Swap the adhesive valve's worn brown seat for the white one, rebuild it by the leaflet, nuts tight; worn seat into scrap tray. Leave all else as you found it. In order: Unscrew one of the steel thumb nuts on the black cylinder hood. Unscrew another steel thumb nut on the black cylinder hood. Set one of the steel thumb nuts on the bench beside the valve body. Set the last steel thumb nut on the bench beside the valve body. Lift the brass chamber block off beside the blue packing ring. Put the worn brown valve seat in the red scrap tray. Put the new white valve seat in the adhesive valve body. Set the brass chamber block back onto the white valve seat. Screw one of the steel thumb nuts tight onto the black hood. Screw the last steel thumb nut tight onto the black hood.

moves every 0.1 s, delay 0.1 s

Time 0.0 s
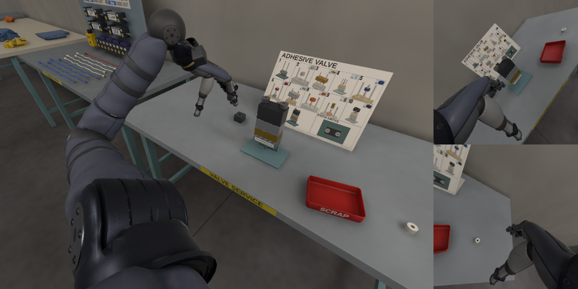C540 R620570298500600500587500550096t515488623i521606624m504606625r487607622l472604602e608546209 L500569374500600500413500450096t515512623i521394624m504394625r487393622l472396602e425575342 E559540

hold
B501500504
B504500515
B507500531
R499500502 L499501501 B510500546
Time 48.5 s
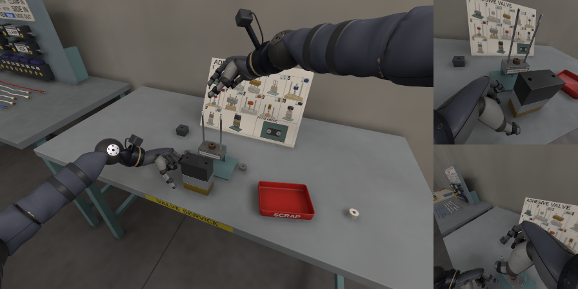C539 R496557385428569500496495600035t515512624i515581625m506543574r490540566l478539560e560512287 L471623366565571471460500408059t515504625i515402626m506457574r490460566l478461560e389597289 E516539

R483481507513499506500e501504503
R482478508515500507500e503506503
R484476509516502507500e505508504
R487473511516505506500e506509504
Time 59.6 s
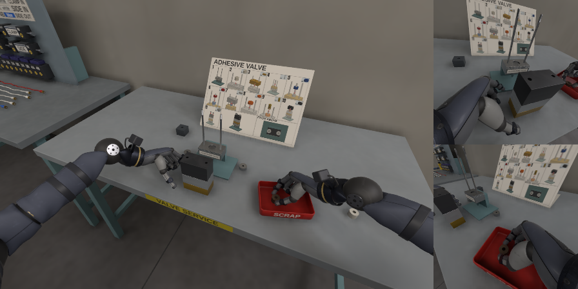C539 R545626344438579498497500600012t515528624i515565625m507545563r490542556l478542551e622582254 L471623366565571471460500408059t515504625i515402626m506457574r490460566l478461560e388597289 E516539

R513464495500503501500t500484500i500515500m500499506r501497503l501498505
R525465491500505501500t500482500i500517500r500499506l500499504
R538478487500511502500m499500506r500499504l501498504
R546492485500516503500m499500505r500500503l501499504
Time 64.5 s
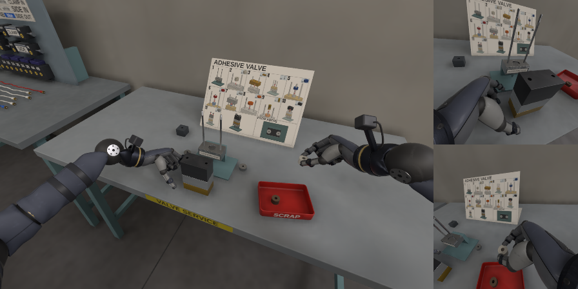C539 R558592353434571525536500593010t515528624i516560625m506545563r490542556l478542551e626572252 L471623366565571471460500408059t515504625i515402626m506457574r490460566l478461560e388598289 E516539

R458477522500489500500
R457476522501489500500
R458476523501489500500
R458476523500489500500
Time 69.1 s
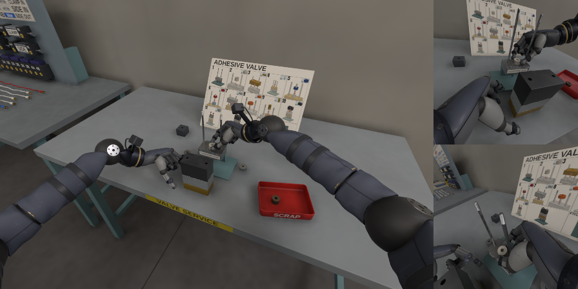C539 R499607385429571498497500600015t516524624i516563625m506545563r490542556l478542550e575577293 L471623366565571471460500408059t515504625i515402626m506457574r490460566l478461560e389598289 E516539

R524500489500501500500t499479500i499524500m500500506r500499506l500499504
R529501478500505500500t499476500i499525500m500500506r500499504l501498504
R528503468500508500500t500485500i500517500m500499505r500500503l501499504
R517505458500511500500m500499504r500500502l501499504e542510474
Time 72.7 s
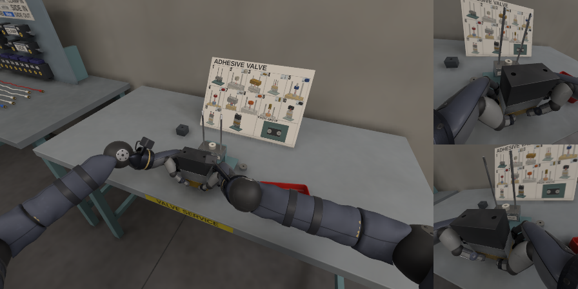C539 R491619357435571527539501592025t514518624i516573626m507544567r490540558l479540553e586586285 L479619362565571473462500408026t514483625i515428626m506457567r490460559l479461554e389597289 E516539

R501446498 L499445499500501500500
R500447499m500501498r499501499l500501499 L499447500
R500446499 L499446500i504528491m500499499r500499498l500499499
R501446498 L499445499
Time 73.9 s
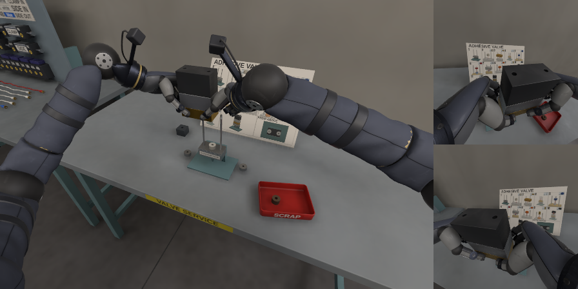C539 R496565369436571527540501592026t515518624i516573626m507545563r490543556l478541551e584554292 L484565374565571472460499408026t515483624i515428626m506455562r490457556l478458550e402579314 E516539

R515498529 L513499530
R509503517 L508503518
R504508506 L503507506
R501507499 L499506499
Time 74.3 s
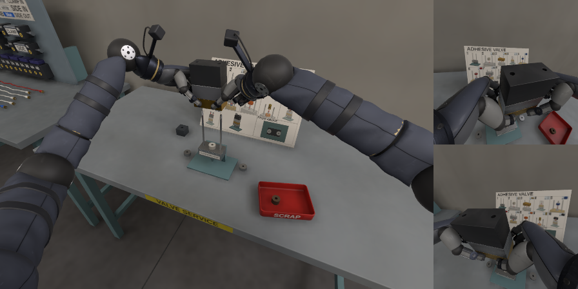C539 R502567382435571527540501592026t515518624i515573626m507545563r490543556l478541551e582554293 L490567387565571471460499408026t515482624i515428626m506455562r490457556l478458550e413577320 E516539

R500502497t504528492 L499501497
hold
hold
hold
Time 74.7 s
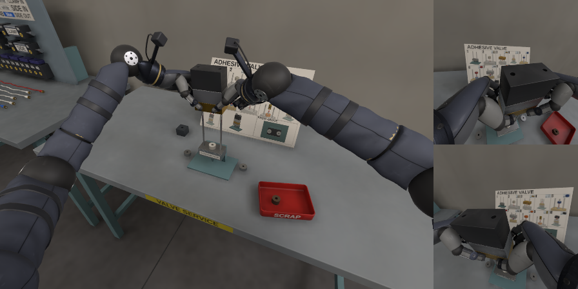C539 R502570382435571527540501592026t515519624i515573626m507545563r490543556l478541551e582556293 L490570388565571472461500408026t514482624i515428626m506455562r490457556l478458550e413578320 E516539

L499496498
hold
hold
R501496496 L499496497
R501495495 L499495496t505471493
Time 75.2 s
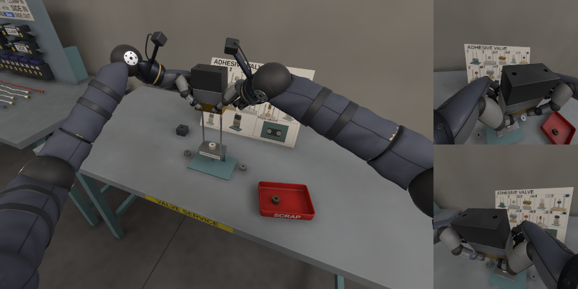C539 R502570382435571528540501592025t515519624i516573626m507545563r490543556l478541551e582556293 L490570388565571472461500408026t514482624i515428626m506455562r490457556l478458550e413578320 E516539

L499494496
R501495496
hold
Rt505527493
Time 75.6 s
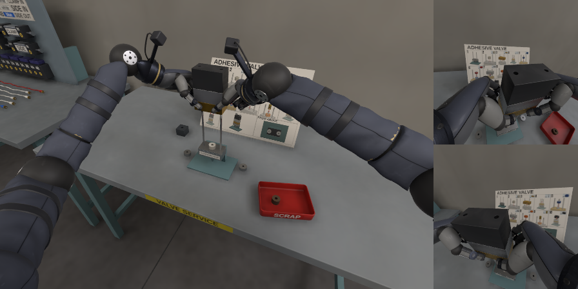C539 R502570382435571528540501592025t515519624i516573626m507545563r490543556l478541551e583556293 L490569387565571472461500408026t515483625i515428626m506455562r490457556l478458550e413578320 E516539

L500497498
R501499497 L500499497500501500500
R501501497500500501500 L500500497
R501502497 L500501498
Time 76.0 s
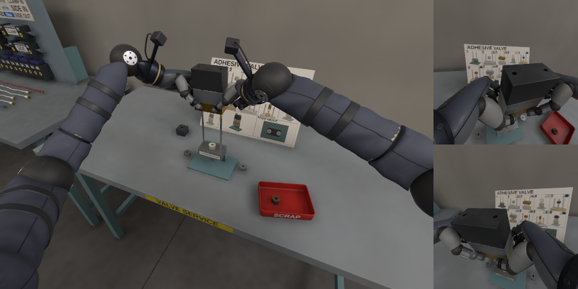C539 R502570382435571527540501592026t515518624i516573626m507545563r490543556l478541551e583556293 L490570387565571472460500408026t515483625i515428626m506455562r490457556l478458550e413578320 E516539

R501502497 L500501498
R501502497 L500502498
R501502497 L499502498500500500500
R501502497 L499502498
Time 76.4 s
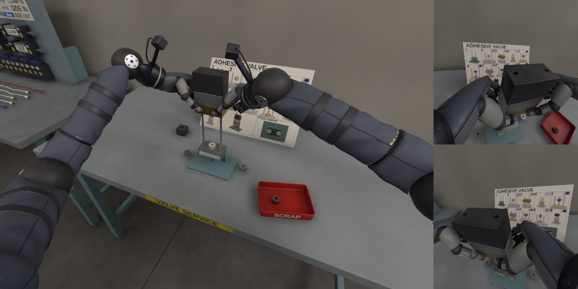C539 R503572381435571527540501592026t515519624i516573626m507545563r490543556l478541551e583558293 L490572387564571471460499408026t515483625i515428626m506455562r490457556l478458550e413579319 E516539

R501501497500501501500 L500501498
R501501497 L500501498
R501501497 L500501498
R501502497 L499502498
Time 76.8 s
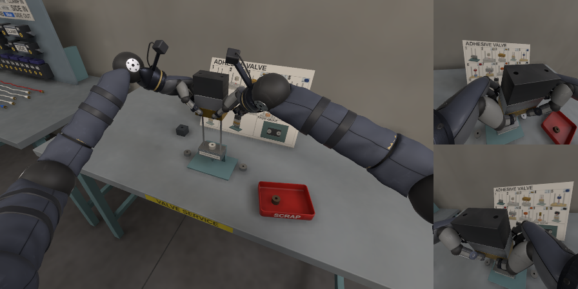C539 R503575381435570528541502591025t515519624i516573626m507545563r490543556l478541551e583559292 L490574387564571471460499408026t515483625i515428626m506455562r490457556l478458550e413580319 E516539

R501502497 L499502498
R501502497 L499502498
R501501497 L499501498
R501502497 L499502498
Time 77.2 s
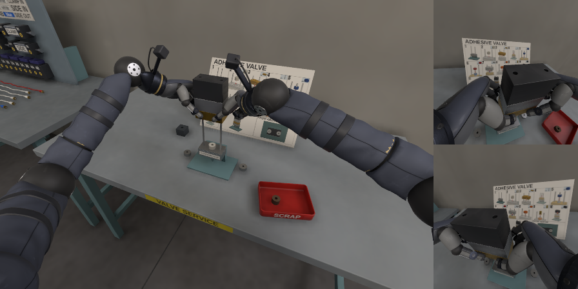C539 R503577381435570528541502591025t515519624i516573626m507545563r490543556l478541551e584560292 L490577387564571471460499408026t516483625i515428626m506455562r490457556l478458550e412582318 E516539

R500502498 L499503498
R500503498 L500505498
R501495498 L500496498
hold
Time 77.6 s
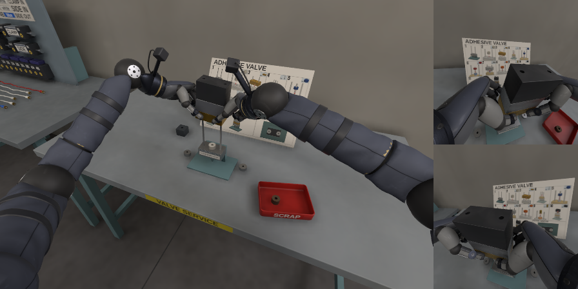C539 R503579382435570528541501591025t516519624i516573626m507545563r490543556l478541551e584562293 L490578387564571471460499408026t516482625i516428626m506455562r490457556l478458550e412583318 E516539

hold
hold
R501496497
hold
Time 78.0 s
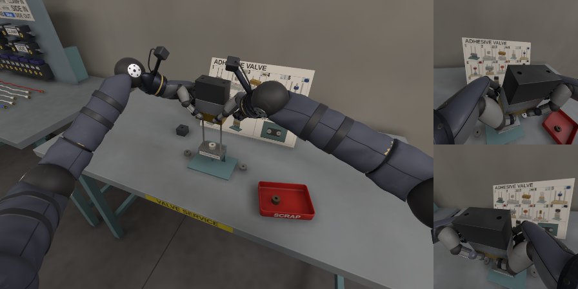C539 R503578381435570528541502591026t515519624i516573626m507545563r490543556l478541551e584561292 L490577387564571471460499408026t515482625i515428626m506455562r490457556l478458550e412582318 E516539

R500496497500500499500 L499496498500501499500
R500496497500500497500 L498498498499501498500
R499497497499500497500 L498500498499500497500
R499499497499500498500 L498501498
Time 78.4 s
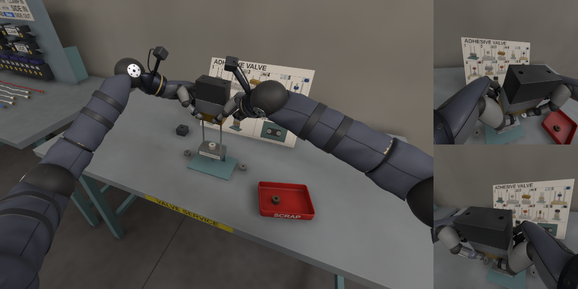C539 R503578381436572528541501591026t515519624i516573626m507545563r490543556l478541551e583560293 L490577387565570470459499409026t516482625i515428626m506455562r490457556l478458550e413582318 E516539

R500500497 L499500497500500498500
R501501496 L499500497
R501501496 L499500497
R500501497 L499501497
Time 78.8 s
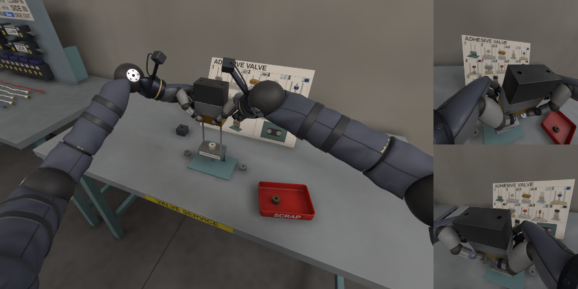C539 R502580381437573527541501591025t516519624i516573626m507545563r490543556l478541551e583560293 L490579387567568470459499409026t515482625i515428626m506455562r490457556l478458550e412584317 E516539

R500500497 L499500497
hold
hold
hold
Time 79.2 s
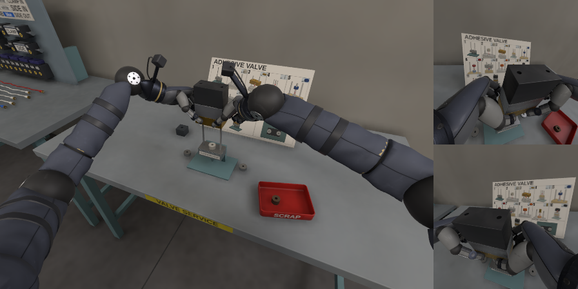C539 R502581381437573527541501591025t515519624i516573626m507545563r490543556l478541551e583561293 L490581387567568470459499409026t515482625i515427626m506455562r490457556l478458550e412585316 E516539

R501501497500500499500 L499501498
R501506497 L499507498500500499500
R501510497499500499500 L499511498499500499500
R501510498499500499500 L499510498499500499500
R500507498 L499507498
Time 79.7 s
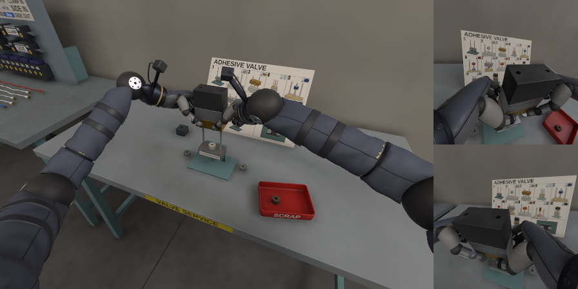C539 R502585381438574526541501591026t516519624i516573626m507545563r490543556l478541551e582562293 L490585387567567469459499409026t515482625i515428626m506455562r490457556l478458550e412587316 E516539

R501504497500500499500 L499504498500500499500
R501502497 L500503498
R501502497 L500502498
R501501498 L499501498
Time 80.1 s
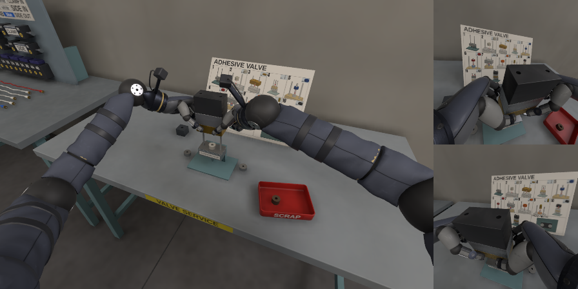C539 R503589381439575526541502591026t516519624i516573626m507545563r490543556l478541551e582564293 L490589387568566469459499409026t515482625i515428626m506455562r490457556l478458550e412589315 E516539

R501500498 L499500498
hold
R501497497
hold
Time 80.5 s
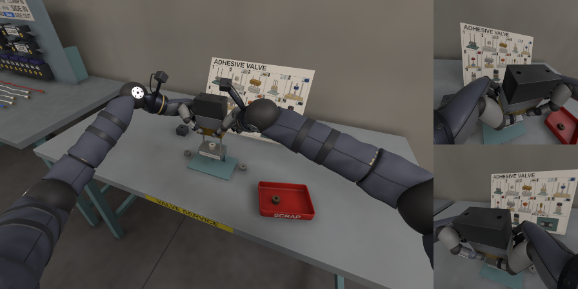C539 R503591381439575526541502591026t516518624i516573626m507545563r490543556l478541551e582565292 L490591387568566469459499409026t515482625i515428626m506455562r490457556l478458550e412590314 E516539

hold
R501507497 L500507498
R501518497 L500518498
R502525497 L500525498
R502524497501500501500 L500524498500501500500
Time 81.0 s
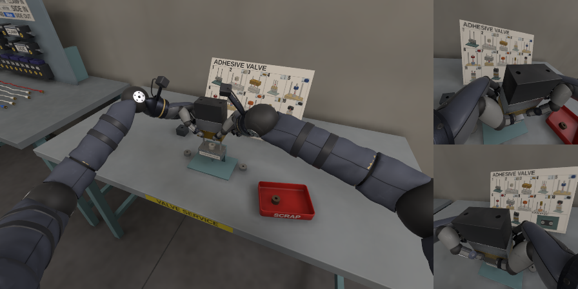C539 R503595381440575526541501591026t516519624i516573626m507545563r490543556l478541551e582567292 L490595387568566469459499409026t515482625i515428626m506455562r490457556l478458550e412592313 E516539

R501518497501501501500 L500517497
R501511497 L500511498
R501508498 L499508498
R501507499 L499507499
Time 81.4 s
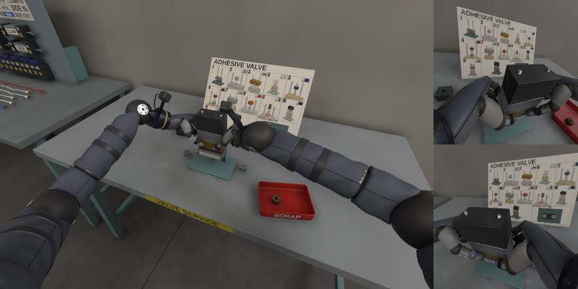C539 R503605381439575527542501591026t516519624i516573626m507545563r490543556l478541551e582572291 L490605387568566468459499409026t515482625i515428626m506455562r490457556l478458550e413595311 E516539

R501503499 L499503499
hold
L499499498500500501500
hold
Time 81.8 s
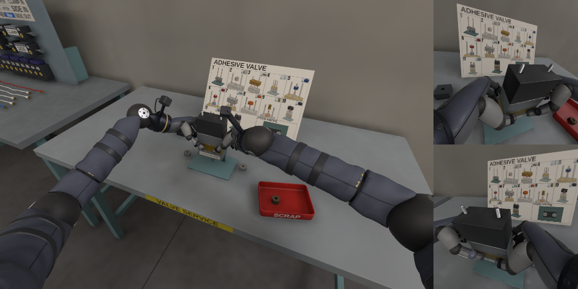C539 R503607382439575527542501591026t516518624i516573626m507545563r490543556l478541551e582574291 L490607387568566468459499409026t516482625i515428626m506455562r490457556l478458550e413596311 E516539

L500499499
hold
R500501499t503521495i501479494 L500501498t503478495i502522494
Rt501507499i500493499 Lt501493499i501508499
R501500498t500499500i500501500 L499501499t500501500i500499500
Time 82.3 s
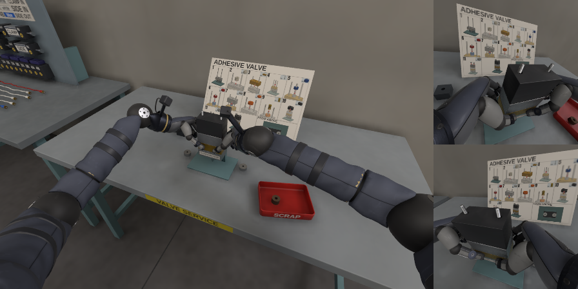C539 R503607382439575527542501591026t516518624i516573626m507545563r490543556l478541551e582574291 L490607387568567469459499409026t516482625i515427626m506455562r490457556l478458550e413596311 E516539

R502500498t500498500i501502500 Lt500503500i500498500
Rt500497500i501502500 L498501500t500503500i500498500
R503500498t500496500i500503500 L497500501t500504500i500497500
R506500497t499490500i499511500m500499505r500498504l500500503 L494500502t499509500i500489500m500501505r500502504l500502504
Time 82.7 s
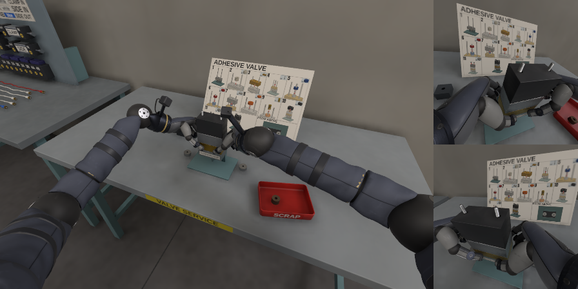C539 R503607382439575527542501591030t516516624i517576626m507545563r490543556l478541551e582574291 L490607388568567468459499409030t516485625i515424626m506455562r490457556l478458550e413596311 E516539

R514500494m500499506r500499504l500499503 L486499505m500502507r500501504l500501503
R524500490500500499500t499494500i499506499m500500506r500498507l501498506 L477500510501500500500i500493499m500501508r500502507l501502505
R534502487500499498500t500499500m500500506 L468501515502500503500m500500506r500501504l501501502
R539507487499499496500m500499505r500500503l500500503 L463506517503500507500m500500505r500500504l500500502
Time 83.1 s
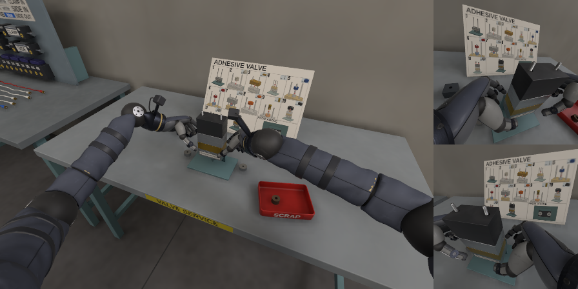C539 R508607380439575527542501591043t515507624i516586626m507544568r490542559l478541554e588574289 L485607389567567468459499409042t515492625i515414626m506457568r490458559l478459554e412595312 E516539

R538518491498499495500r500500502l500500502 L466516517505499510500t500499500r500500502l500500502
R533526497497499494500m500500502r500500502 L473526516506499512500t500499500r500500502
R524526501498499495500 L482526513505499511500r500500502
R515519502499499496500r500500502l501500501 L489520509503500508500r500500502l501500502
